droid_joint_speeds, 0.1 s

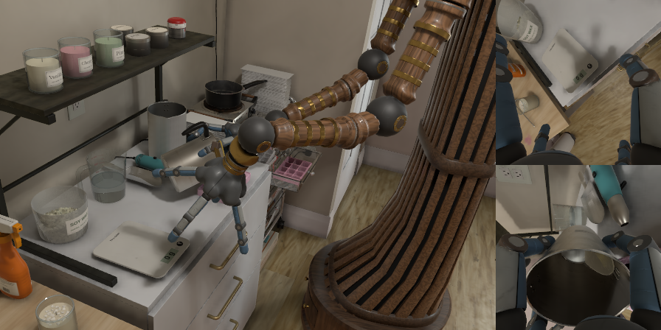R joints -52 18 21 55 6 -1 -147, 732 256 261, 78 53 -33, -60 45 -66, 125, tips 0 -71 179, 72 1 178, 0 73 179, -73 1 179. L joints 43 17 -3 82 20 -79 33, 662 616 300, 46 -4 -89, -26 -96 -10, 195, tips 0 110 179, 146 0 157, 0 -109 179, -146 0 158. Torso joints 609. Camera 453 1532 992, 9 -86 -50, -99 -14 8

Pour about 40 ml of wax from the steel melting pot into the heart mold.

[0.00, 0.00, 0.00, 0.00, 0.00, 0.00, 0.00, 0.44, 0.000, 0.000, 0.000, 0.000, 0.000, 0.000, 0.000, 0.000, 0.000, 0.000, 0.000, 0.000, 0.00, 0.00, 0.00, 0.00, 0.00, 0.00, 0.00, 0.00, 0.000, 0.000, 0.000, 0.000, 0.000, 0.000, 0.000, 0.000, 0.000, 0.000, 0.000, 0.000, 0.000]
